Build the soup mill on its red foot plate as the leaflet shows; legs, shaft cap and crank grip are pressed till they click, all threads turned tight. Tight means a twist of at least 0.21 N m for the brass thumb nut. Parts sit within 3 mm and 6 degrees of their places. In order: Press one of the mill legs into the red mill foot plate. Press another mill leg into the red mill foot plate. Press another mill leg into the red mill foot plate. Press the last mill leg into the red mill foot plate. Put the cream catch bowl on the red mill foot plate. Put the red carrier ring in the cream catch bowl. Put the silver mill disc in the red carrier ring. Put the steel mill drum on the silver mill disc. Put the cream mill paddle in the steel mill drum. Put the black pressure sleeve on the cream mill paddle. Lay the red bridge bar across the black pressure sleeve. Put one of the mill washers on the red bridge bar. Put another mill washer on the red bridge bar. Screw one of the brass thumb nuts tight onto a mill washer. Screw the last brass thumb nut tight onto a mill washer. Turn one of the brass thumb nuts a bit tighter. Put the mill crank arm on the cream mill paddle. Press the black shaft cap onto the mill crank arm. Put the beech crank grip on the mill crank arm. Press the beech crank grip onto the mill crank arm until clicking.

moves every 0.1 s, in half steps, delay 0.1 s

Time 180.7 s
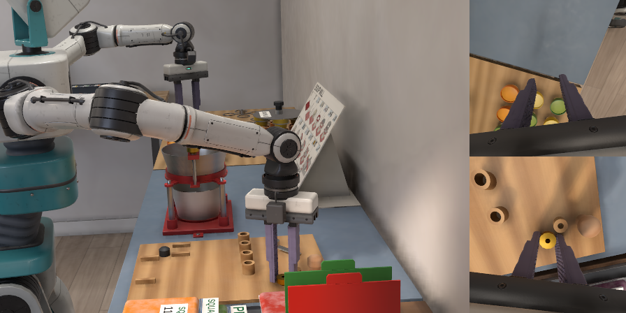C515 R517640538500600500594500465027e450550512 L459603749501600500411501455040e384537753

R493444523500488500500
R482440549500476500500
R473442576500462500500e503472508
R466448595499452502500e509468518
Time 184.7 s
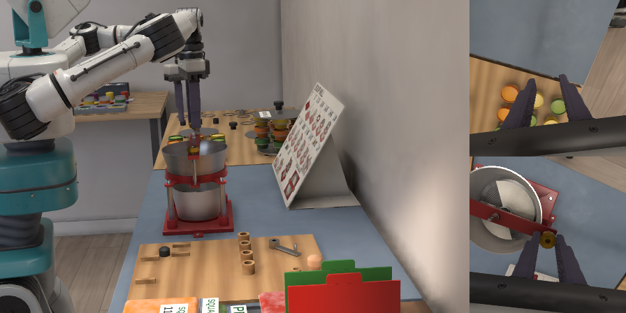C515 R470590663500600500475500597027e460527589 L459603749501600500411500455040e384538753

R500510500
R500510500
hold
hold
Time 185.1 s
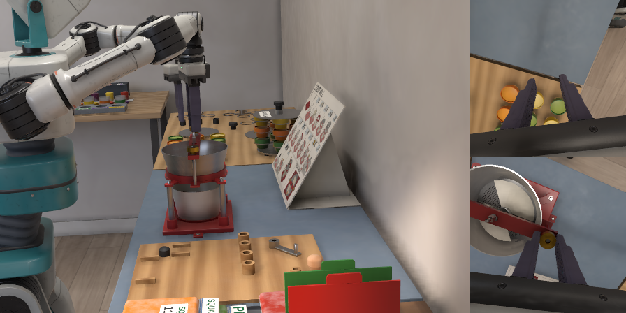C515 R470592663500600500475500597026e461528589 L459602748501600500411501455040e384538753

hold
R500504500500546500500
R500506500500594500500
R500506500498610499500e489478504
R500506500500610500500
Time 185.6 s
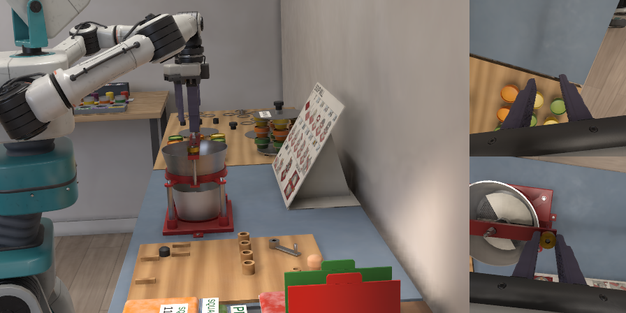C515 R470592663500600500509500600026e460527588 L459603749501600500411501455040e384538753

R500506500500610500500
R500506500500610500500
R500506500500612500500e487478505
R500506500500612500500
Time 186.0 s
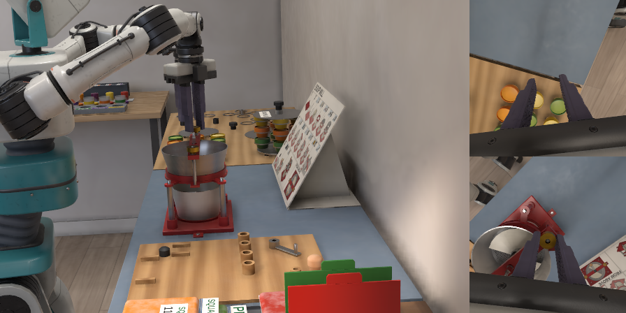C515 R470592663500600500580500560026e458522589 L459603748501600500411501455040e384537753

R500506500500612500500
R500506500500610500500
R500506500500610500500e482478509
R500506500500612500500
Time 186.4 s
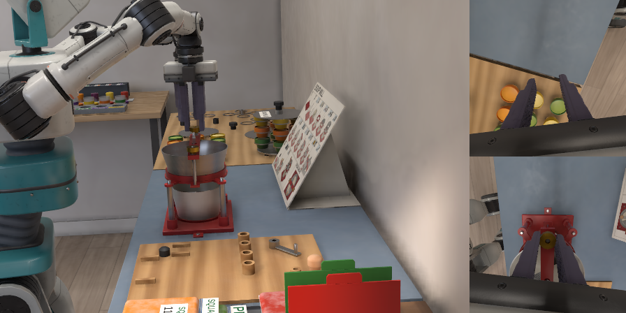C515 R470592663500600500598500480026e455517590 L459603748501600500411501455040e384538753

R500506500500612500500
R500506500500610500500
R500506500500610500500e476476513
R500506500500612500500
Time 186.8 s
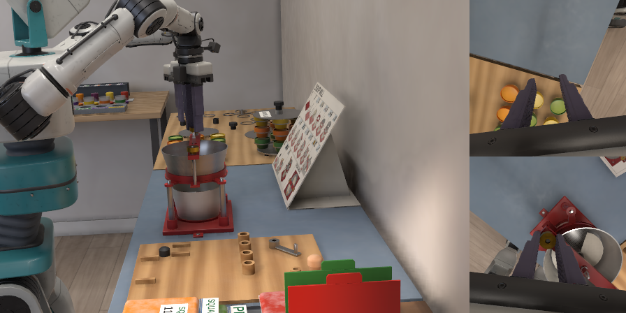C515 R470592663500600500551500414026e450513591 L459602749501600500411501455040e384538753

R500506500500612500500
R500506500500612500500e490492506
R500506500500612500500e502502501
R500506500500604500500e502502501
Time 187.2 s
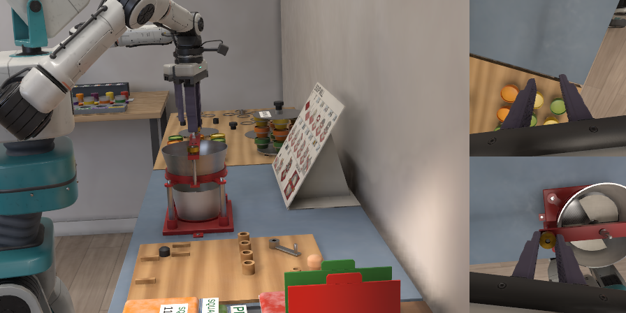C515 R470592663500600500469500405026e446509594 L459602749501600500411501455040e384537753

R500506500500564500500
R500506500500522500500
hold
hold
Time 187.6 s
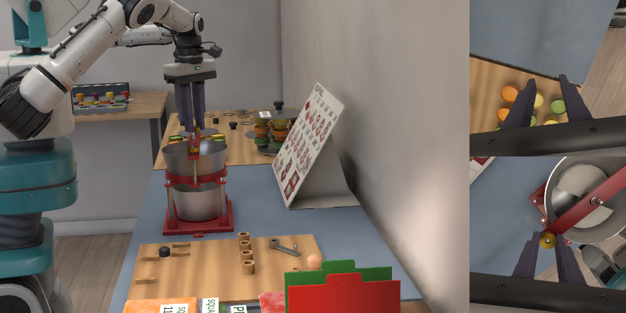C515 R470592663500600500428500431026e446508594 L459602749501600500411501455040e384537753

R500500500
hold
hold
hold
R500500500500500500510
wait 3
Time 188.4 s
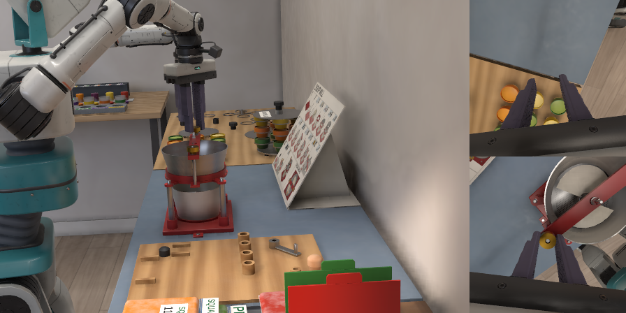C515 R470592663500600500428500431036e446508594 L459603749501600500411500455040e384537753

R500500500500482500500
R500502500500438500500
R500502500500404500500
R500500500500392500500
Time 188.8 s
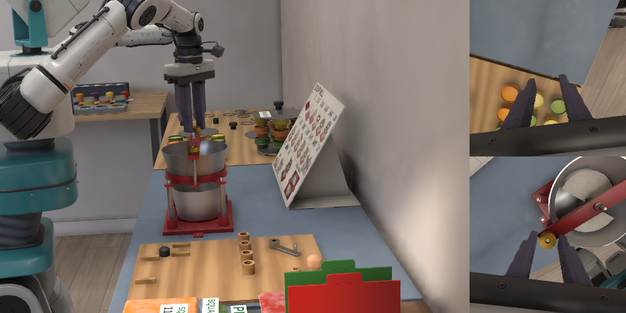C515 R470592663500600500453500412036e449511592 L459603749501600500411501455040e384537753

R500500500500388500500
R502500501500388500500
R502500501500388500500
R500500500500388500500e514518494
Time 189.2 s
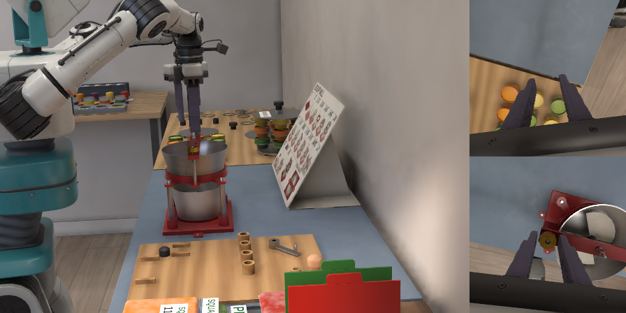C515 R470592663500600500525500403036e453515591 L459603749501600500411501455040e384537753

R500500500500388500500
R500500500500388500500
R500500500500388500500
R500502500500388500500
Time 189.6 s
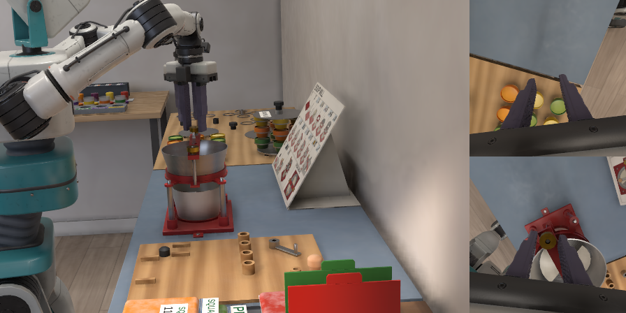C515 R470592663500600500590500456036e456520589 L459603749501600500411500455040e384538753

R500502500499390502500e510518498
R498500499499390502500
R500500500500388500500
R500500500500388500500
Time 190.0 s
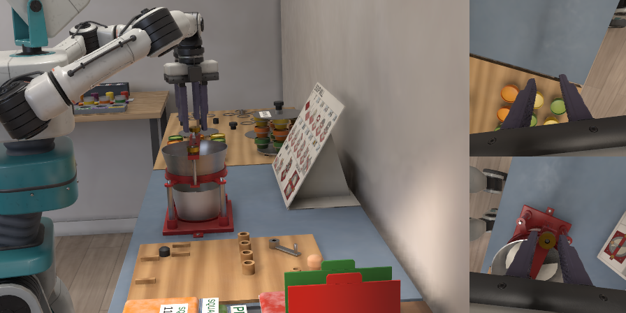C515 R470592663500600500592500538036e459524589 L459602749501600500411501455040e384537753

R500500500500388500500
R500500500500388500500
R500500500500388500500e504512500
R500500500500388500500
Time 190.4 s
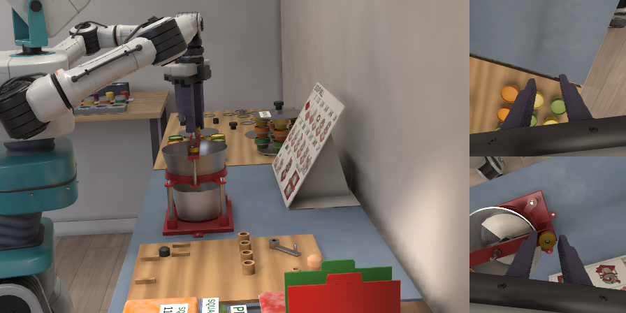C515 R470592663500600500531500595036e461529589 L459603749501600500411500455040e384537753

R500500500500388500500
R500500500500388500500
R500500500500406500464
R500500500500450500500
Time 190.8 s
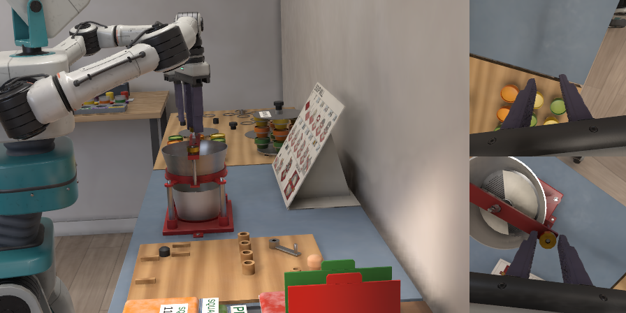C515 R470592663500600500448500586036e462532589 L459603749501600500411500455040e384538753

hold
hold
hold
hold
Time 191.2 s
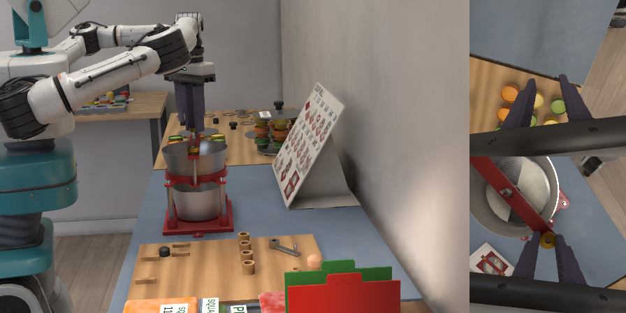C515 R470592663500600500431500572026e463533589 L459603749501600500411500455040e384538753

R500500500500518500500
R500500500498562499500
R500500500498598499500e493480501
R500500500500610500500
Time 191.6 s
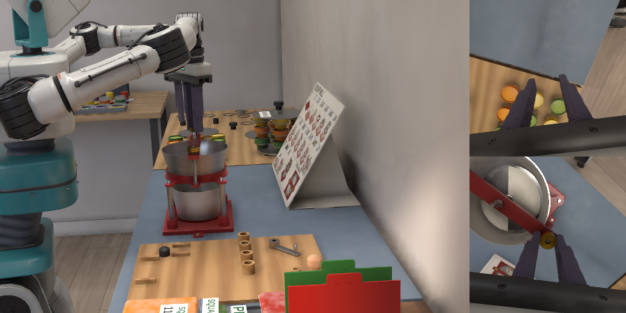C515 R470592663500600500457500590026e462533589 L459603749501600500411500455040e384538753

R500500500498610499500
R500500500500612500500
R500500500500612500500
R500500500500612500500e490478502
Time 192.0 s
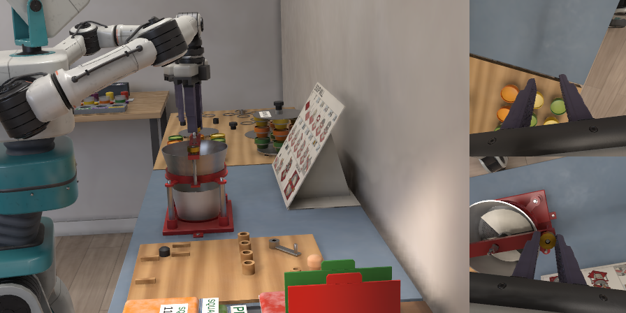C515 R470592663500600500540500592026e461529589 L459603749501600500411501455040e384537753

R500500500500612500500
R500500500500612500500
R500500500500612500500
R500500500500612500500
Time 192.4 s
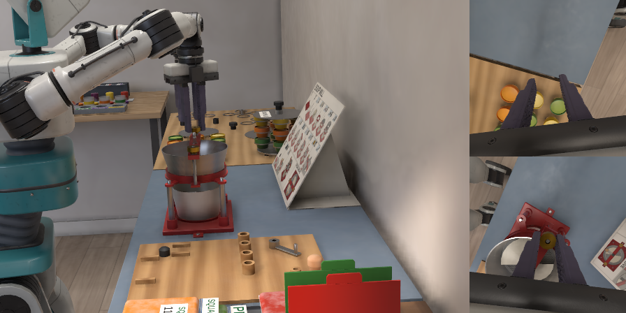C515 R470592663500600500595500530026e459525589 L459603749501600500411500455040e384537753

R500500500500612500500e485476504
R500500500500612500500
R500500500500612500500
R500500500500612500500
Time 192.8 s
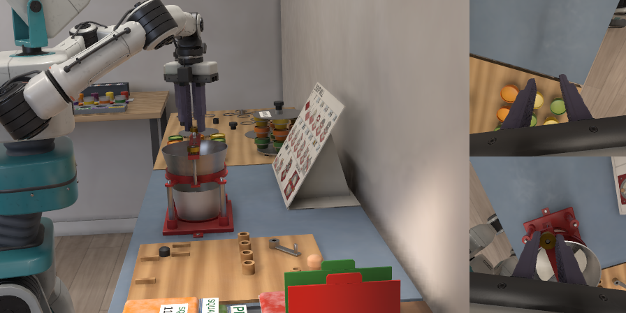C515 R470592663500600500585500448026e456520589 L459603749501600500411500455040e384538753

R500500500500612500500
R500500500500612500500
R500500500500612500500e478474509
R500500500500612500500
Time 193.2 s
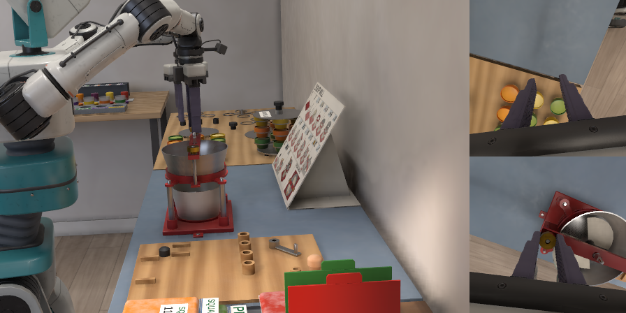C515 R470593663500600500506500400026e452514591 L459603749501600500411500455040e384538753

R500500500500612500500
R500500500500612500500
R500500500500594500500
R500500500500550500500
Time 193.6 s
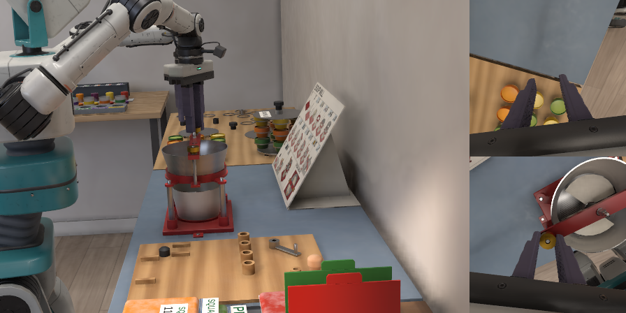C515 R470593663500600500437500422026e448510593 L459603749501600500411500455040e384538753

hold
hold
R500500500500500500510
hold
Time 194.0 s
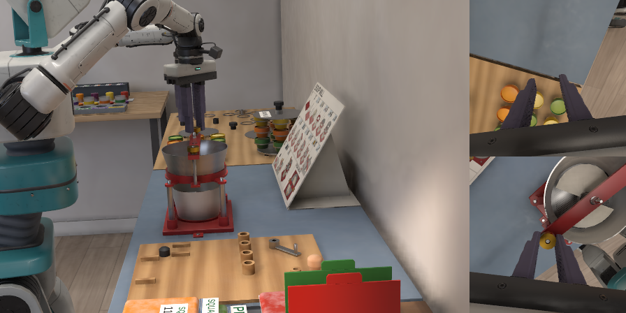C515 R470593663500600500427500431026e447509594 L459603749501600500411500455040e384538753

hold
hold
R501500498500496500500
R501500498500460500500
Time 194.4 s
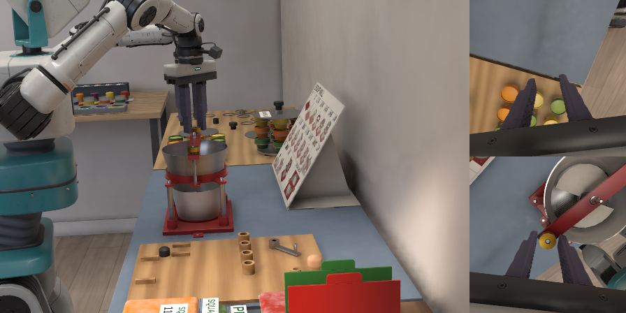C515 R470593663500600500428500431036e447509594 L459603749501600500411500455040e384538753

R500500500500416500500
R500500500500394500500e520516492
R500500500500390500500
R498500499500388500500
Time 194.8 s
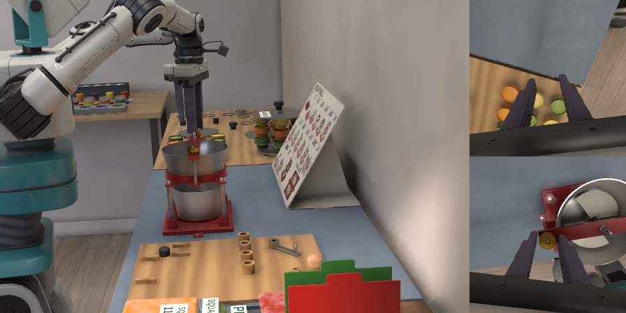C515 R470592663500600500483500402036e450512592 L459602749501600500411501455040e384537753

R500500500500388500500
R500500500500388500500
R500500500500388500500
R499502502500388500500
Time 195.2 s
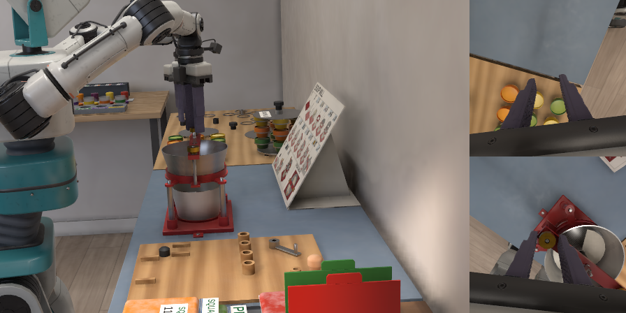C515 R470592663500600500563500422036e455517590 L459603749501600500411500455040e384537753

R500502500500388500500e510516498
R500500500500390500500
R500498500499388502500
R500500500499388502500
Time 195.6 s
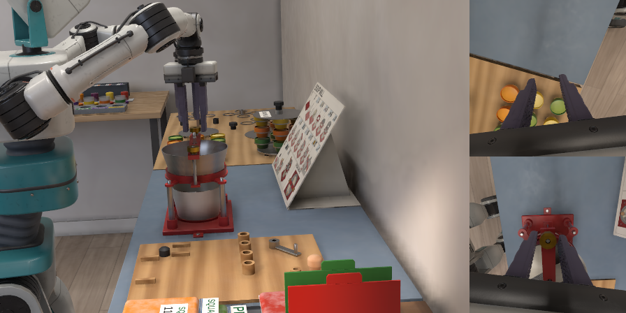C515 R470593663500600500600500497036e457521589 L459603749501600500411500455040e384538753

R500502500500388500500
R500500500500388500500
R500500500500388500500
R500500500500388500500
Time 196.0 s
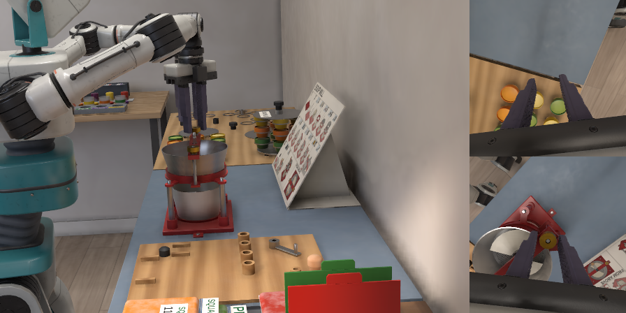C515 R470592663500600500568500574036e460527589 L459603749501600500411501455040e384537753

R500500500500388500500e504510500
R500500500500390500500
R500500500500390500500
R500500500500388500500
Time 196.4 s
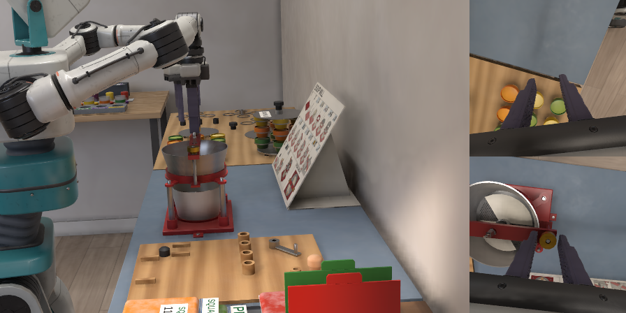C515 R470592663500600500489500599036e462530588 L459602749501600500411501455040e384537753

R500500500500390500464
R500500500498426499500
R500502500498472499500
hold
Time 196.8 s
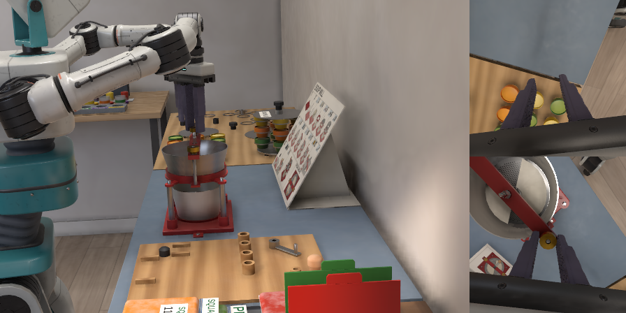C515 R470592663500600500431500572026e463533589 L459603749501600500411500455040e384537753

R500500500500504500500
R500500500500540500500
R500500500500584500500
R500500500500606500500e494480499
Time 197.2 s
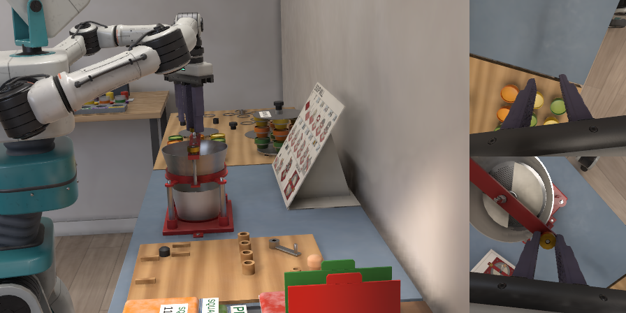C515 R470593663500600500448500585026e463533589 L459603749501600500411500455040e384537753

R500500500500610500500
R500500500500612500500
R500500500500612500500
R500500500500612500500
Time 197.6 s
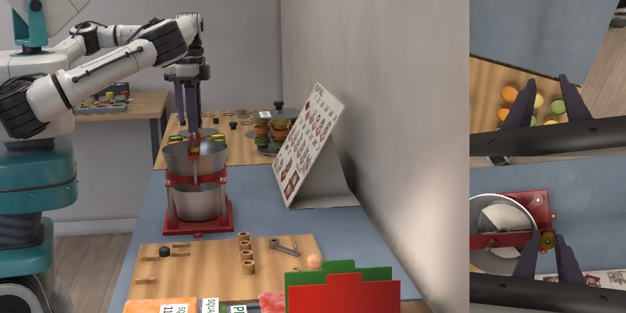C515 R470593663500600500529500596026e461529589 L459603749501600500411501455040e384537753

R500500500500612500500
R500500500500612500500e488476501
R501500498500612500500
R501500498500612500500
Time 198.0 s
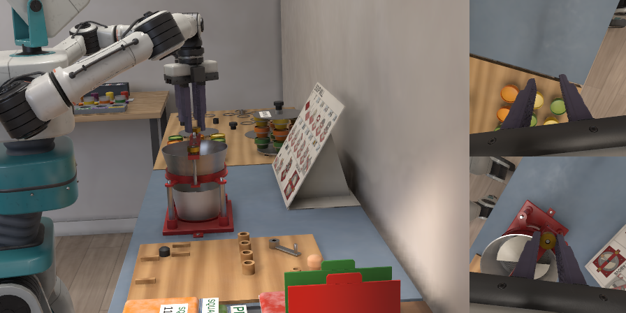C515 R470593663500600500595500530026e459524589 L459603749501600500411500455040e384537753

R500500500500612500500
R498500499500612500500
R498500499500612500500
R500500500500612500500e481474506
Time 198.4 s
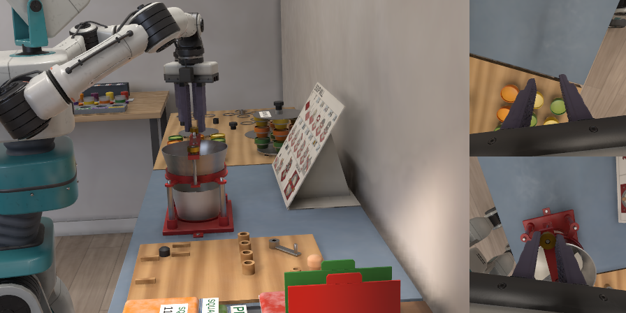C515 R470593663500600500590500457026e457521589 L459603749501600500411500455040e384537753

R500500500500612500500
R498500499500612500500
R498500499500612500500
R498500499500612500500
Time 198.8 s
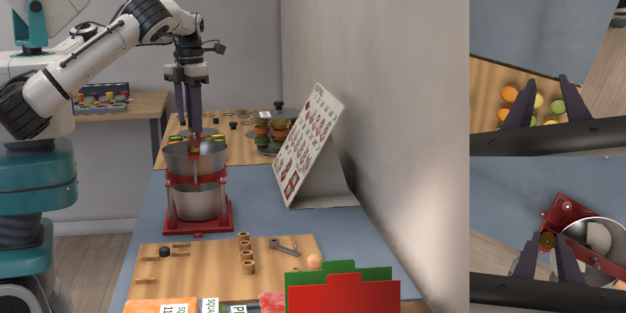C515 R470593663500600500516500401026e453515591 L459603749501600500411500455040e384538753

R500500500500612500500
R500500500500612500500
R500500500500608500500e475476514
R500500500500572500500
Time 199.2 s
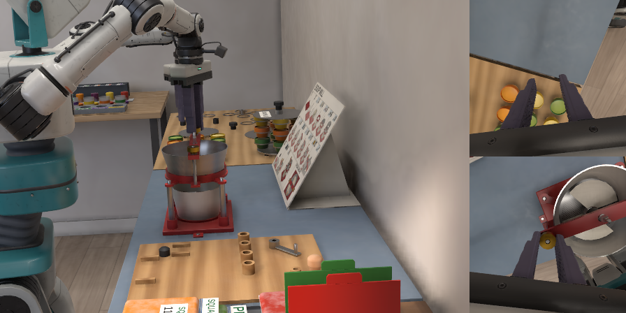C515 R470593663500600500445500417026e449512592 L459603749501600500411500455040e384538753

R500500500500528500500
hold
hold
R500500500500500500510
hold
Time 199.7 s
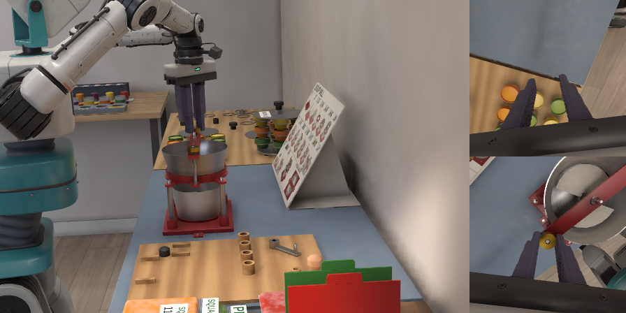C515 R470593663500600500428500431026e447509593 L459603749501600500411500455040e384538753

hold
hold
R500500500500482500500
R500500500500438500500
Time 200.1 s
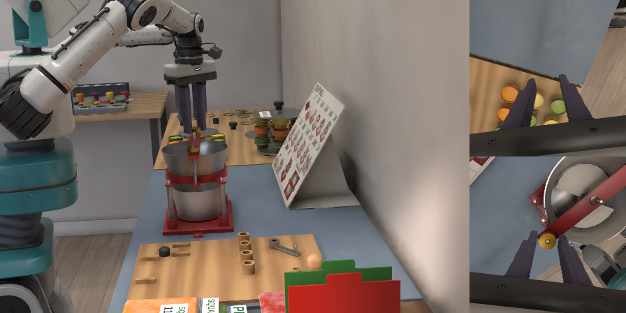C515 R470593663500600500428500431036e447509593 L459603749501600500411500455040e384538753

R500500500500402500500
R500502500500390500500
R500500500500388500500
R500500500500388500500
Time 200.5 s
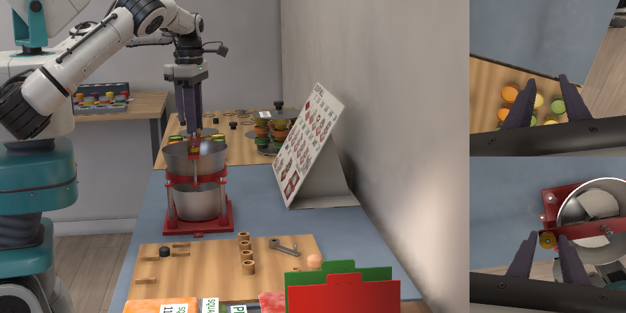C515 R470593663500600500483500402036e451513591 L459603749501600500411500455040e384538753

R500500500500388500500e515518496
R500500500500390500500
R500500500500390500500
R500502500500388500500
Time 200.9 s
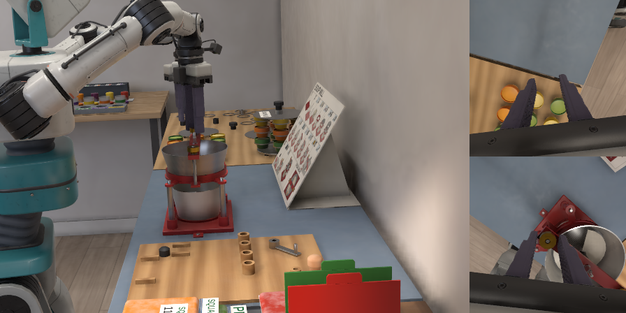C515 R470593663500600500563500422036e455518590 L459602749501600500411501455040e384537753

R502500501500388500500
R501500498500388500500
R500500500500388500500
R500500500500388500500e507514499
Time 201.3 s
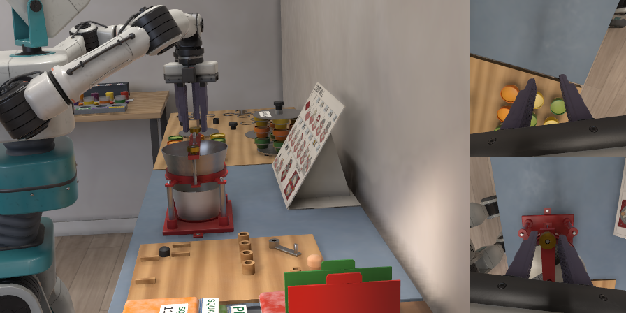C515 R470593663500600500600500497036e459523589 L459603749501600500411500455040e384537753

R500500500500388500500
R500500500500388500500
R500502500500388500500
R500500500500388500500
